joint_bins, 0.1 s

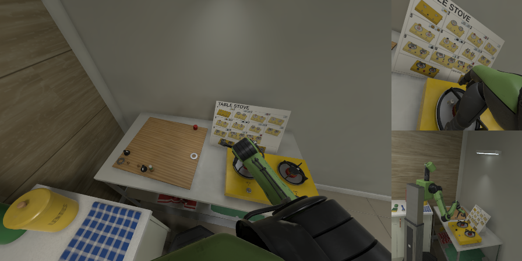R joints -6 33 129 -104 66, 392 -350 996, 0 0 -100, 55 -83 0, 71, tips 15 -12 123, 16 105 124, 7 44 75, -10 40 66. Torso joints 831. Base. Head -18 48. Camera 125 -25 1585, 64 -21 -74, -31 -95 0

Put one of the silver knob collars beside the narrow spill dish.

130 123 128 133 115 172 128 136 129 127 124 129 128 128 128 128 128 128 128 128 128 128 128 128
